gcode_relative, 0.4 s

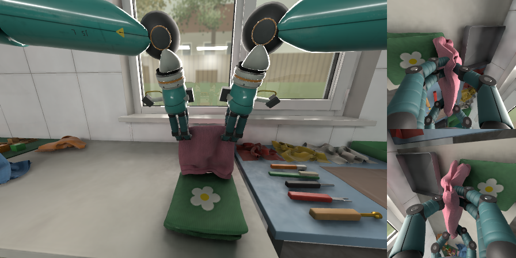R 561 -57 972, 42 13 -90, -90 1 -43, 2, tips 0 -9 143, 12 10 145, -12 11 145. L 564 64 971, 43 -12 -90, 90 -1 43, 2, tips 0 8 143, 12 -11 145, -12 -11 145. Base. Head 5 15. Camera 201 8 1081, 96 9 -26, 9 -100 0

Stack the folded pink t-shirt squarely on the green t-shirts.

T1 G91 G1 X-11.9 Y-0.1 Z-8.1 A0.3 B-2.1 C0.0 S0.0
T2 G91 G1 X-11.8 Y-0.8 Z-8.5 A0.0 B-2.3 C-0.1 S0.0
